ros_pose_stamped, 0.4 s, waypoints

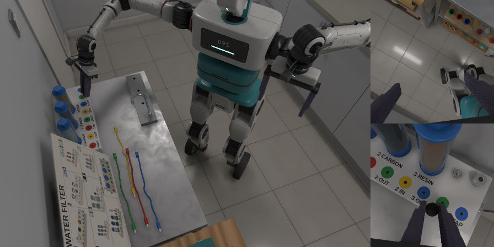R 449 -557 925, 32 -10 -94, -31 -95 -1, 25. L 325 297 1228, 0 0 -100, 0 -100 0, 128. Base. Camera 1009 327 1962, -50 -29 -81, -50 86 0
right_pose: {position: {x: 0.4489, y: -0.5566, z: 0.9248}, orientation: {x: 0.973, y: -0.156, z: 0.168, w: 0.024}}
right_gripper: {position: 0.0248}
left_pose: {position: {x: 0.3247, y: 0.2967, z: 1.2280}, orientation: {x: 1.000, y: 0.000, z: 0.000, w: 0.000}}
left_gripper: {position: 0.1280}
base: {forward: 0.0000, left: 0.0000, turn_left: 0.000}

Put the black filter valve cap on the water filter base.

right_pose: {position: {x: 0.4967, y: -0.6158, z: 0.9340}, orientation: {x: 0.983, y: 0.063, z: 0.172, w: -0.011}}
right_gripper: {position: 0.0002}
left_pose: {position: {x: 0.3250, y: 0.2966, z: 1.2279}, orientation: {x: 1.000, y: 0.000, z: 0.000, w: 0.000}}
base: {forward: 0.0001, left: 0.0000, turn_left: 0.000}
